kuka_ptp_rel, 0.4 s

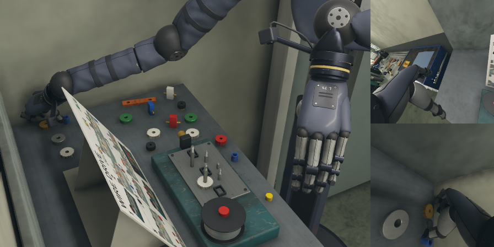R joints -5 36 51 47 -13 -48 28, 142 -813 890, -40 -8 -92, 18 -98 0, 29, tips 16 16 107, 16 77 108, 6 43 74, -10 40 66, -21 39 59. L joints 94 7 -94 101 -124 89 -84, 503 -78 1239, 0 0 -100, -100 0 0, 96, tips 15 12 123, 21 -106 124, 4 -106 125, -13 -107 122, -28 -104 102. Torso joints 932. Camera 1074 -126 1739, -76 -20 -62, -26 97 0

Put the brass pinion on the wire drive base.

R: PTP_REL {A1 1.61, A2 0.70, A3 -1.10, A4 -4.15, A5 -1.68, A6 2.22, A7 1.50}
R: GRIP(23.4)
R: SET_thumb({thumb_x 0.0, thumb_y 2.3, thumb_z -0.3})
R: SET_index({index_x 0.0, index_y -1.6, index_z 0.0})
L: PTP_REL {A1 0.00, A2 -0.06, A3 0.00, A4 -0.06, A5 0.01, A6 0.01, A7 -0.01}
